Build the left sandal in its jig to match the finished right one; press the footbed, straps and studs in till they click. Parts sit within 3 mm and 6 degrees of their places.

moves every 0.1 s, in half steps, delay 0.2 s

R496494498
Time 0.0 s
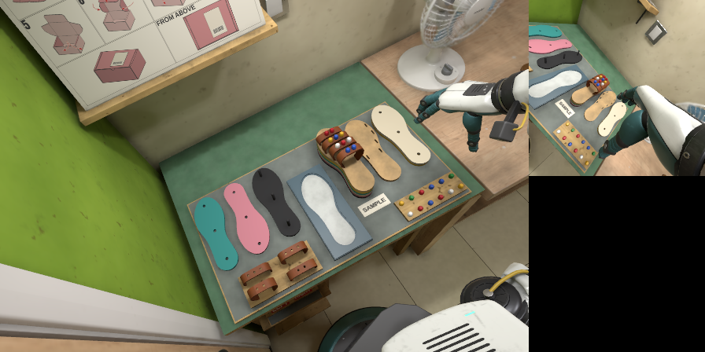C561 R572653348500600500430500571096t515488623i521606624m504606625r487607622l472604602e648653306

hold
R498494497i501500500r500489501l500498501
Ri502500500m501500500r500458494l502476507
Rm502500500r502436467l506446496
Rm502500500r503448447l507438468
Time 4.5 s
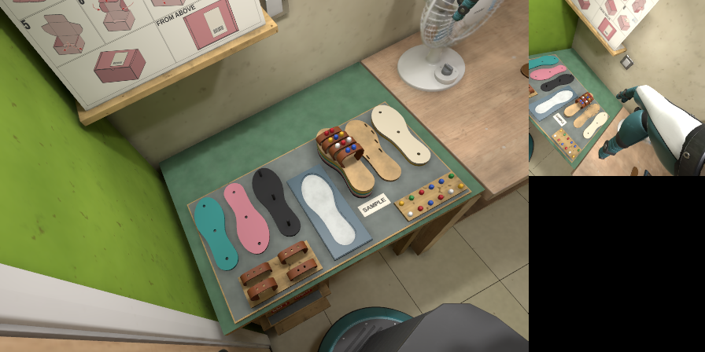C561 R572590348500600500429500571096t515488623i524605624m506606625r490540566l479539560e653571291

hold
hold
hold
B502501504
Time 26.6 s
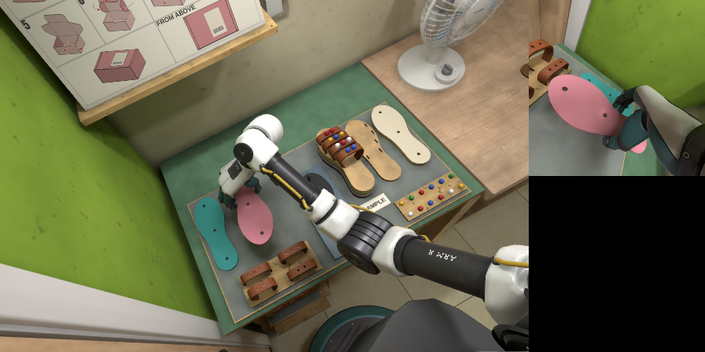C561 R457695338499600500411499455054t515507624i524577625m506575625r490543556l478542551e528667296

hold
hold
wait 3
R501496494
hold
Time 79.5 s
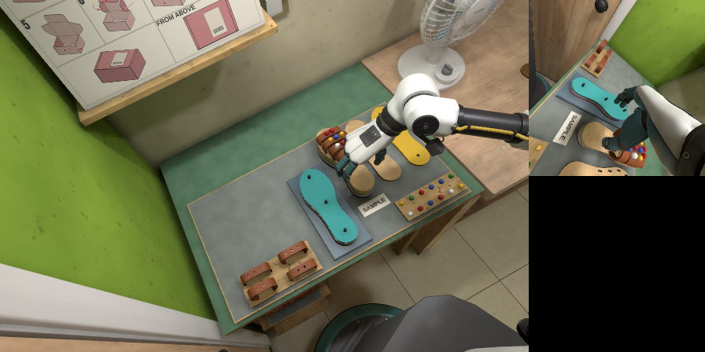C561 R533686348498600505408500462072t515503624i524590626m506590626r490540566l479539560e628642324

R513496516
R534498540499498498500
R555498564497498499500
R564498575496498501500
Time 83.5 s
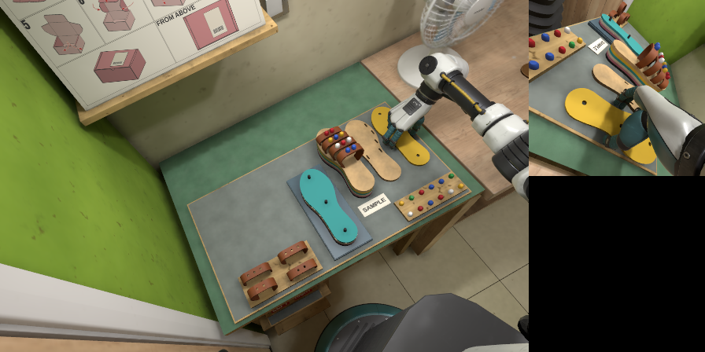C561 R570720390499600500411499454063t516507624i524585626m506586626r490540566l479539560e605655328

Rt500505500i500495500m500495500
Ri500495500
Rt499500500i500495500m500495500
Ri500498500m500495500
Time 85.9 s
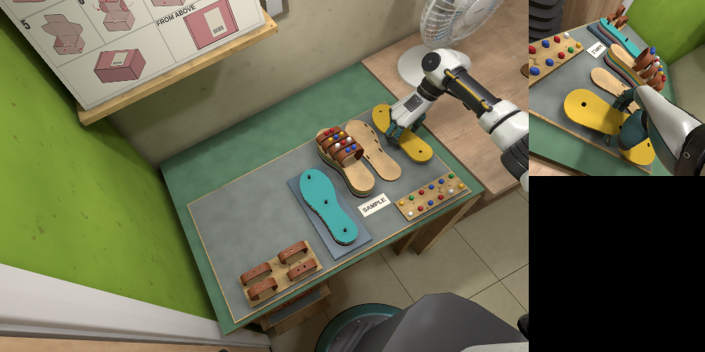C561 R570714389499600500411499454054t515508624i524576625m506578625r491540559l479540553e610653328

R484394479
R475390473
R467392464r500502499l500501499
R452412450
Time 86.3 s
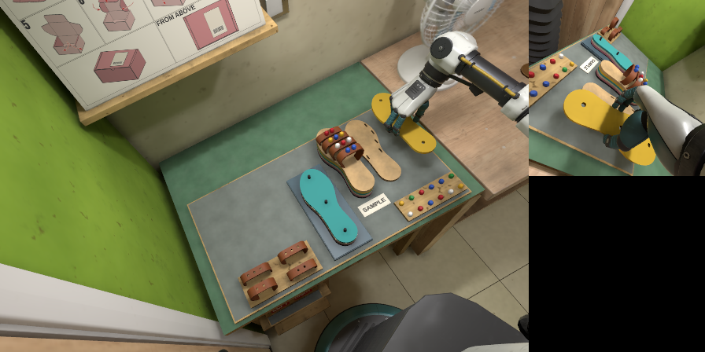C561 R566694386499600500411500454054t515508624i524576625m506578625r490541557l479541552e621642328

R437442434
R424470421
R417486416
R416494417501500502500
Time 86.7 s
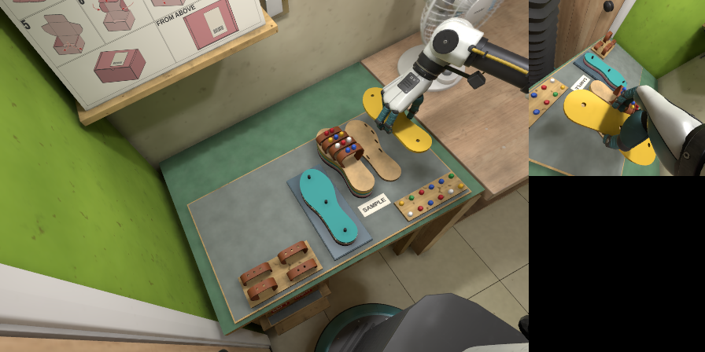C561 R555682374500600500411500454054t515508624i524576625m506578625r490543556l478542551e627631329

R416498417
R416498417
R416496417501500502500
R416496417
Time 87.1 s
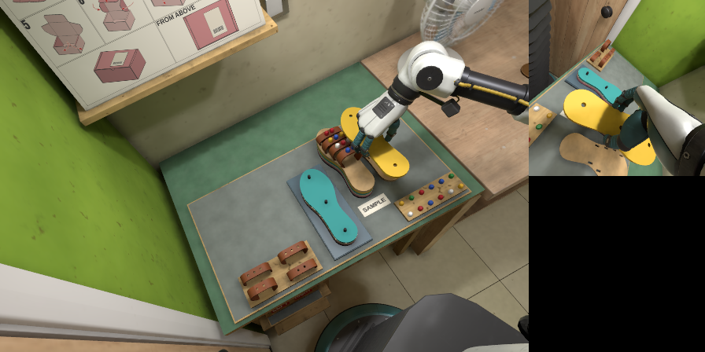C561 R540681359499600501411500454054t515508624i524576625m506578625r490543556l478542551e626637328

R415498415501500502500
R419508422
R428526428
R443548444
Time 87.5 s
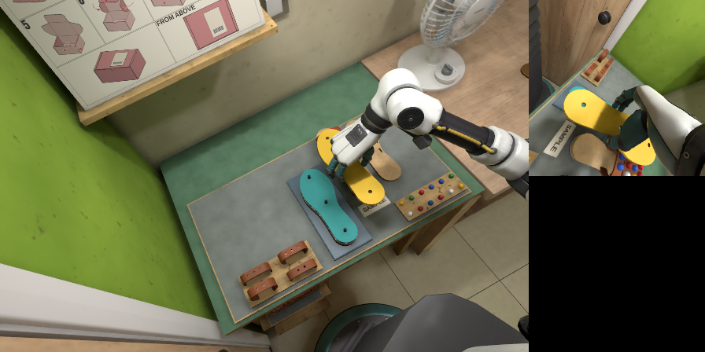C561 R522682341498600501411499454054t515508624i524576625m506578625r490543556l478542551e606666319

R462568461
R480574477
R492566488
R496546493
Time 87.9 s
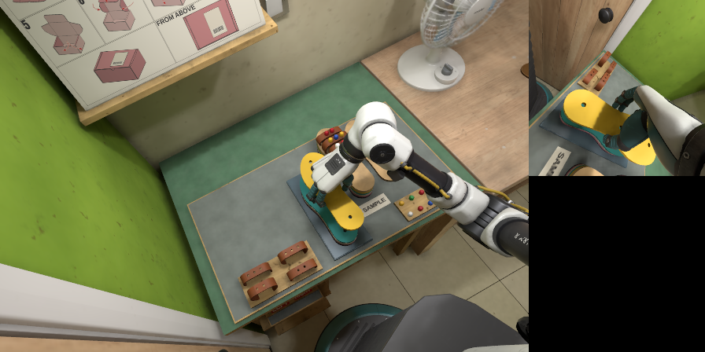C561 R513694333498600501411499454054t515508624i524576625m506578625r490543556l478542551e591682304

hold
R498502497
R501496497503500501500
hold
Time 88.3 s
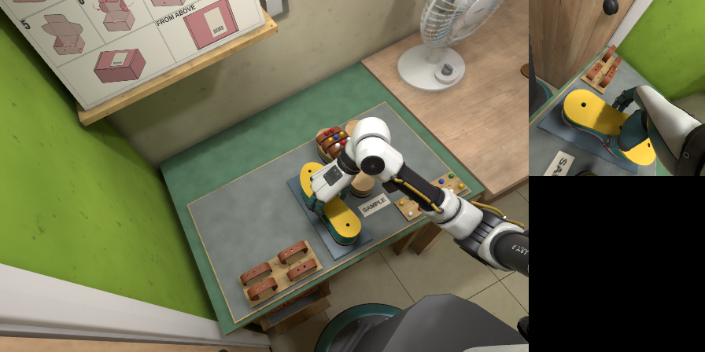C561 R513701332498600501411499454054t515508624i524576625m506578625r490543556l478542551e590684300

hold
R499498498
hold
hold
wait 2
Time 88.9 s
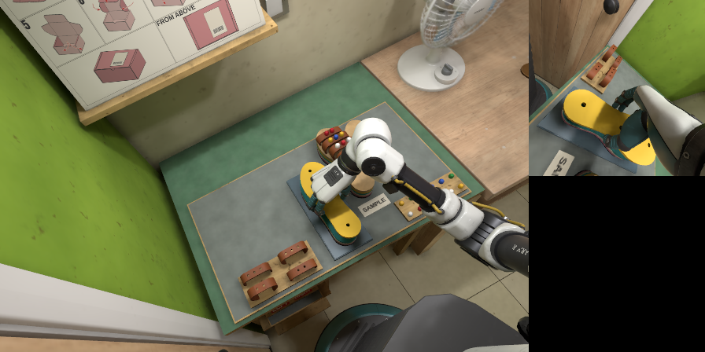C561 R513701332498600502411499454054t515508624i524576625m506578625r490543556l478542551e590684300

R498504497503500501500
R495510496507500503500
R494514494508502504500
R495512496508502504500
R498510497507500503500
R499508498504500502500
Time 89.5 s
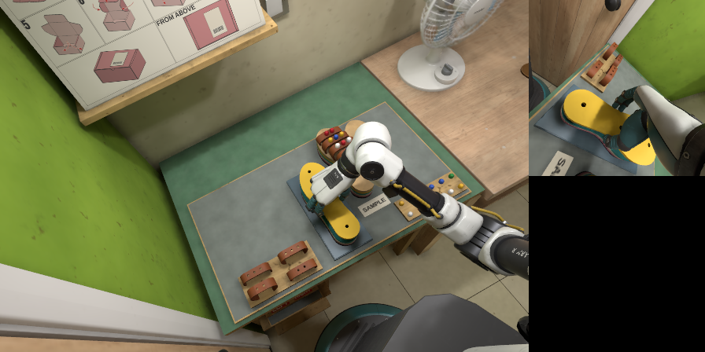C561 R512703332496600506411499455054t515508624i524576625m506578625r490543556l478542551e590686296

hold
R500500500
R497498499
R494498499
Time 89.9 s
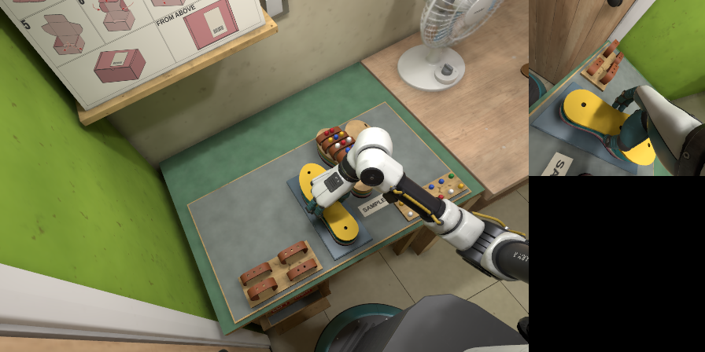C561 R512705332495600508411499455054t515508624i524576625m506578625r490543556l478542551e590686295

R495498496t501511500i499495499
R497498492
R503498493
R505498497
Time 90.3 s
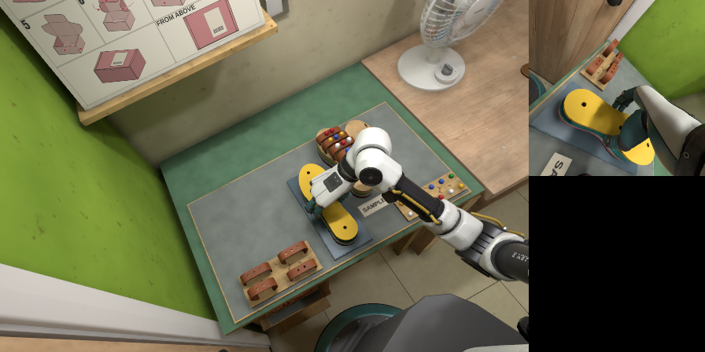C561 R511705332495600508411499455054t515508624i524576625m506578625r490543556l478542551e590687294

hold
R498500501499500498500
R497502502497500499500
R496502501496500498500
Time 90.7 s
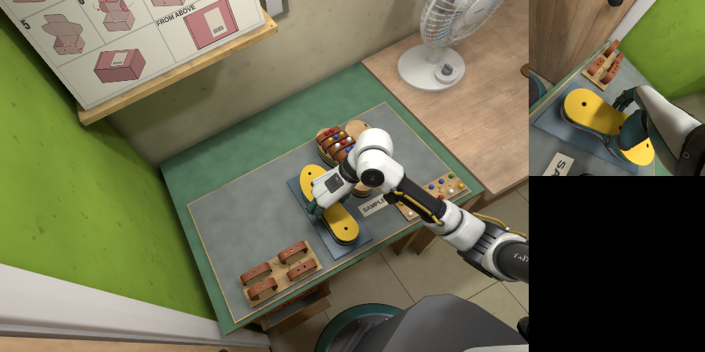C561 R512705332495600508411499455054t516509624i523576625m506578625r490543556l478542551e590686295

R496500498496500498500
R496500498496498498500
R499500498496500498500
R500500500496502498500
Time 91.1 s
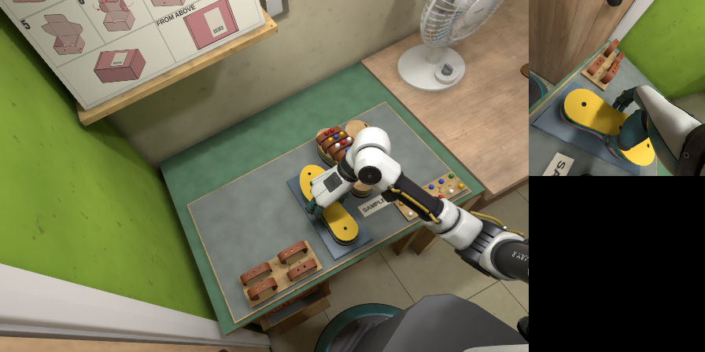C561 R512706332496600505411499455054t516509624i523576625m506578625r490543556l478542551e589686295

R500500500496502498500
hold
R499498498499498498500
hold
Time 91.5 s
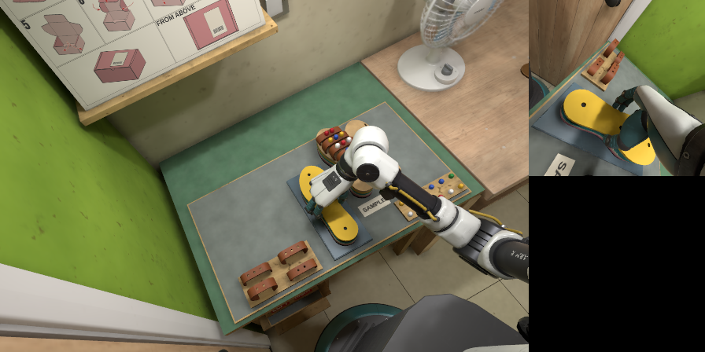C561 R512707332498600502411499455054t515509624i523576625m506578625r490543556l478542551e589686296

hold
hold
hold
R499506498t500515499i499493499m500493498
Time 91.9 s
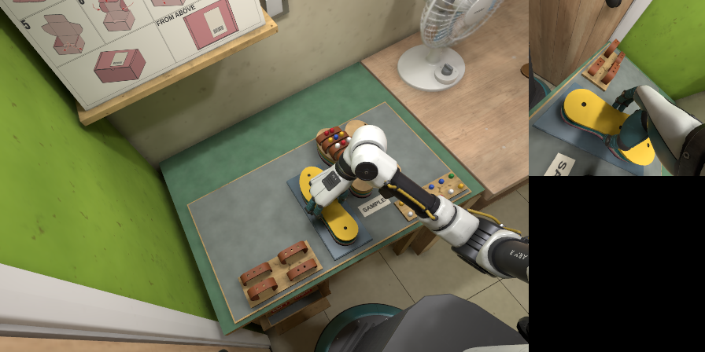C561 R512707332498600502411499454054t516509624i523576625m506578625r490543556l478542551e588686296

R499514498t500512500i499494500m500494499
Rt500504500i500498500m500498500
Rt500499500i500501500m500501500
Rt500497500i500503500m500503500
Rt500495500i500505500m500505500
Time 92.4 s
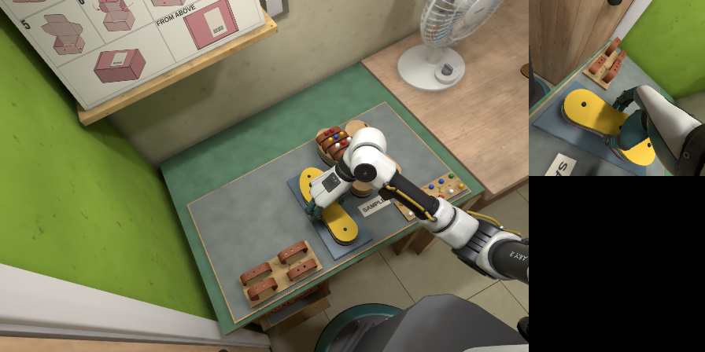C561 R512709332498600502411499454055t515508625i523577626m506579626r490543556l478542551e588686295

Rt500492500i500512500m500511500r500500503l500500503
Rt500497500i500510500m500508500r500499504l500499503
Rt500501500r500498507l501498506
Rl500499504
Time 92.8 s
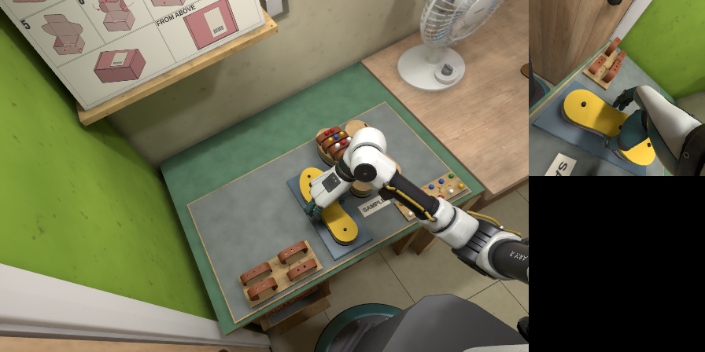C561 R512709332498600502411499454069t515502625i523585626m506587626r490542558l478541552e588686295

Rr500500503l500500503
R499494498r500500502l500500502
R499474498r500500502
R499456498
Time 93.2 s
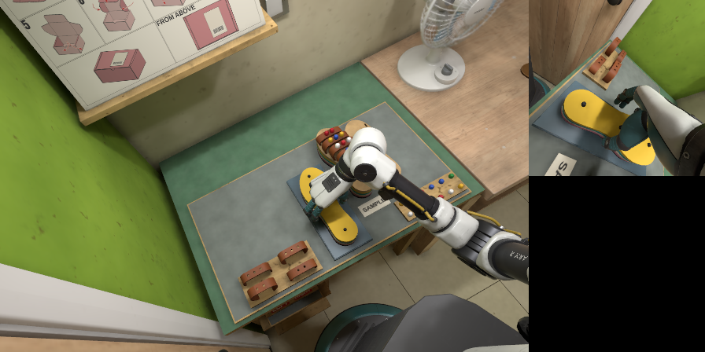C561 R512709332498600502411499454070t516504625i523589626m506589626r490541563l478540557e588686295

R499462498r500500502l500500501
R499482496
Rl500499501
hold
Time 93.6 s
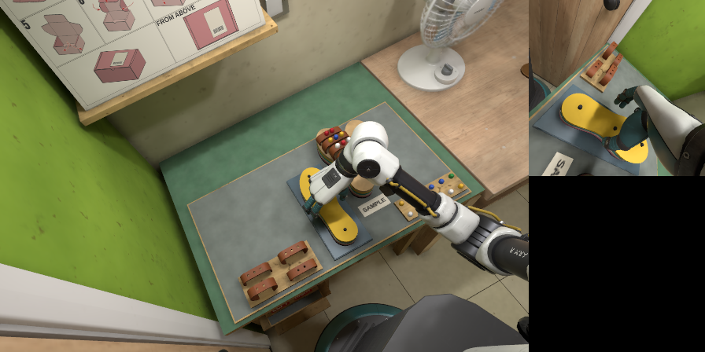C561 R512703332498600502411499454070t516504625i523589626m506589626r490541566l478540559e588685298

R499498498
Rl501500500
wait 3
R499498498
hold
R497498499
hold
hold
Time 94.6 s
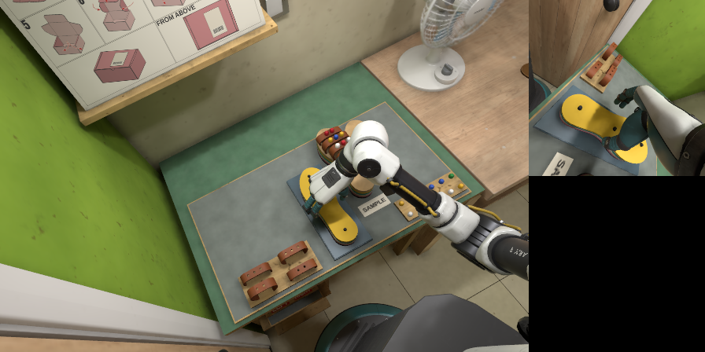C561 R512703332498600502411499454070t516504625i523589626m506589626r490541566l479539559e588685298

hold
R501478497t499488500i500512500m500513500
R501456497t500485499i500513500m500516500
R499434498t500487498
R499426498i500505499
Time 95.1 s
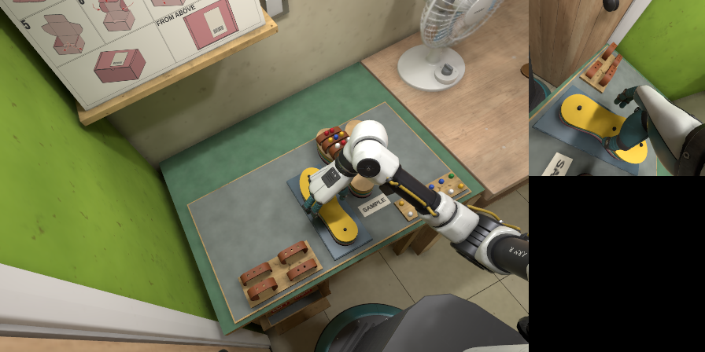C561 R512701332498600502411499454083t515498625i523596626m506596626r490541566l479539559e588684300

R499432498
R499448498
R499470498
hold
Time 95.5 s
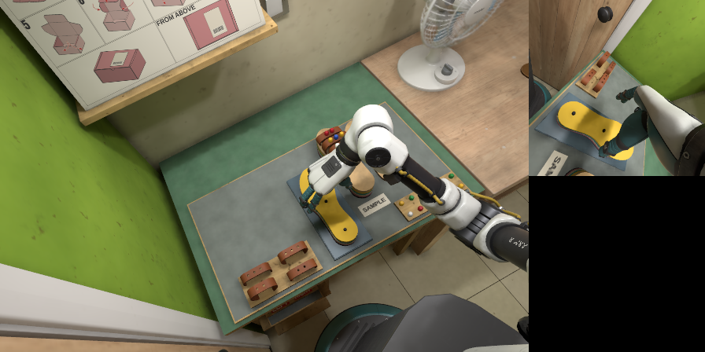C561 R512688332498600502411499454096t515489623i523604625m506605626r490541566l479539559e587680307

R498496497
hold
hold
B498499502
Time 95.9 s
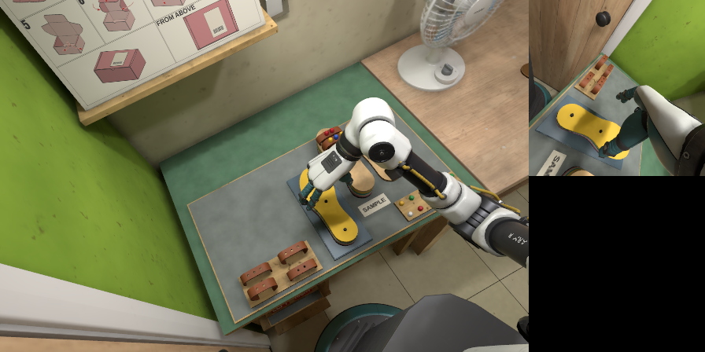C561 R512685332498600502411499454096t515489623i523604625m506605626r490541566l479539559e587680307

B491495508
B482489517
B473484525
B466480530
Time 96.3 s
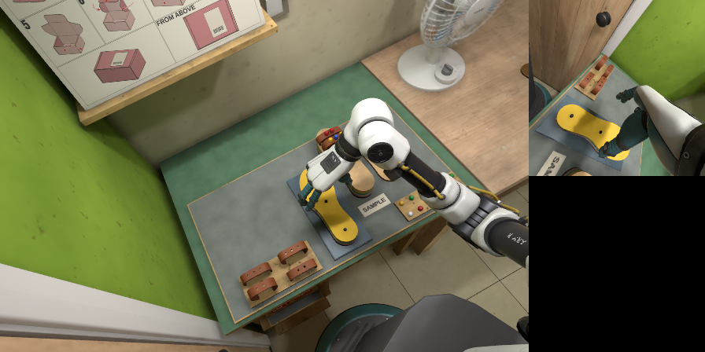C561 R511686331498600502412499453096t515489623i523604625m506605626r490541566l479539559e590680308

B462478534
B461477535
B463478534
B467481530
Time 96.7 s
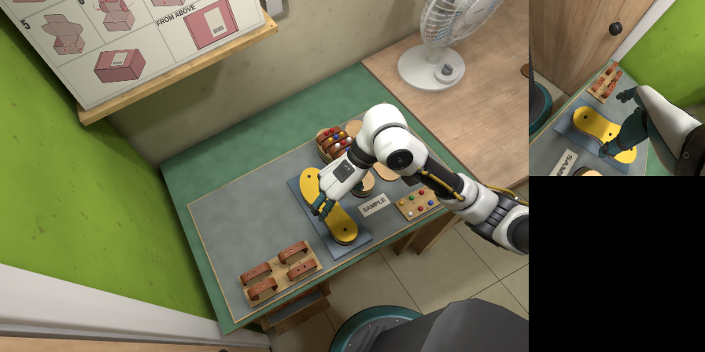C561 R520685324498600502416499445096t515489623i523604625m506605626r490541566l479539559e599680308

B474485524
B482490517
B491495508
hold
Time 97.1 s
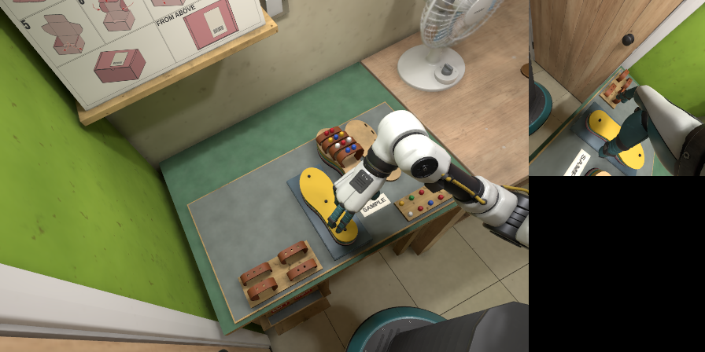C561 R527685319497600502421499438096t515489623i523604625m506605626r490541566l479539559e605680308

hold
hold
hold
hold
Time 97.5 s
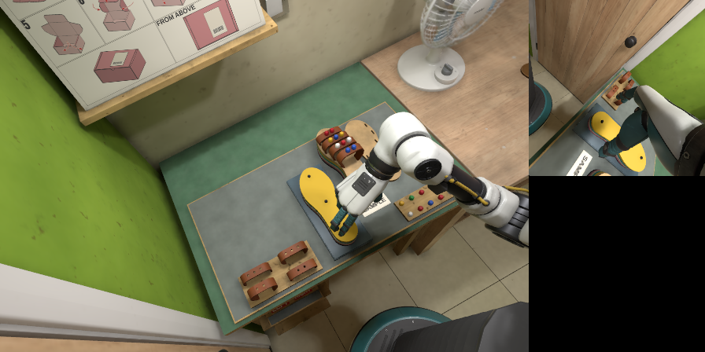C561 R526685318498600502422499438096t515489623i523604625m506605626r490541566l479539559e606680308

hold
hold
hold
hold
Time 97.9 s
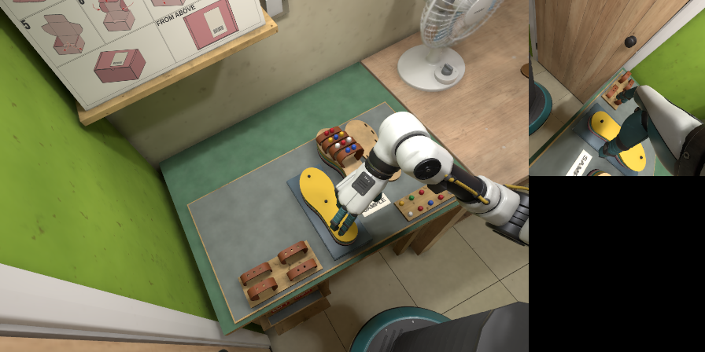C561 R527685318498600502422499438096t515489623i523604625m506605626r490541566l479539559e606680308

R511498524500502500500
R525498553500506500500
R543498582500508500500
R549498595499510498500
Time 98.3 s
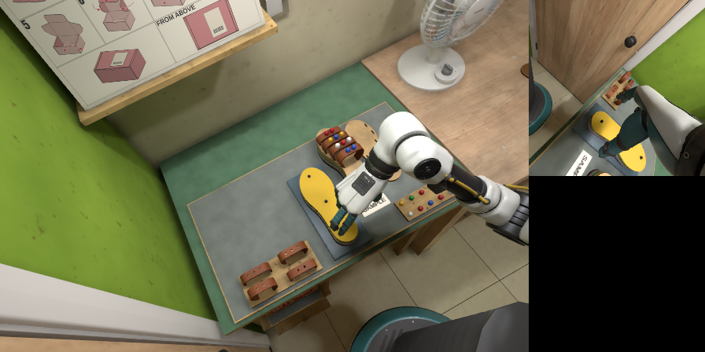C561 R528686321498600502421499439096t515489623i523604625m506605626r490541566l479539559e612676314

R551496603499510498500
R550496601498510501500
R550496601500510500500
R550496601500510500500
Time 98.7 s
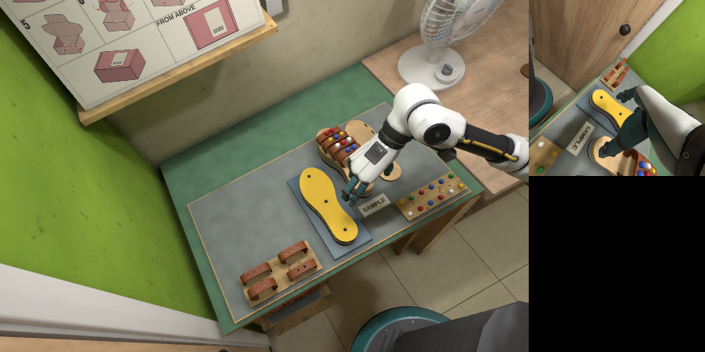C561 R538686341499600501417500444096t515489623i523604625m506605626r490541566l479539559e629658329

R550496604499510498500
R550498604499510498500
R548508600500510500500
R545522593500510500500
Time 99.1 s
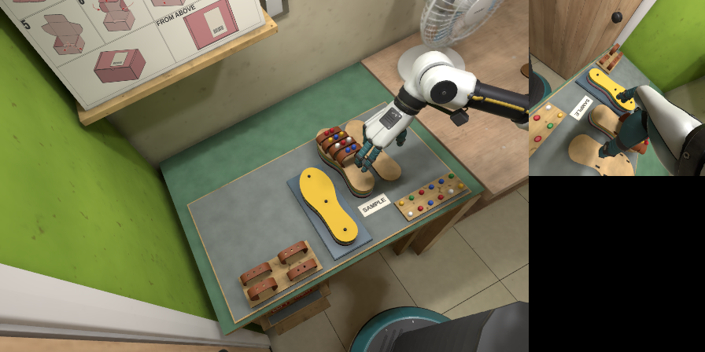C561 R548685362499600500414499450096t515489623i523604625m506605626r490541566l479539559e634645334

R529556562
R512586528
R498590504
R495572496
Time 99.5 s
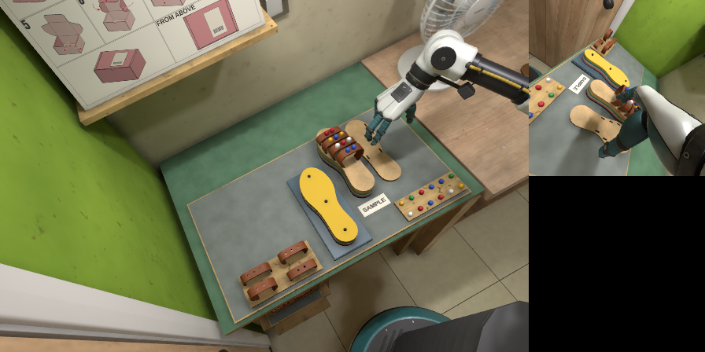C561 R556693378499600499411498455096t515489623i523604625m506605626r490541566l479539559e630649334

R497538495
R499514496502502499500
hold
hold
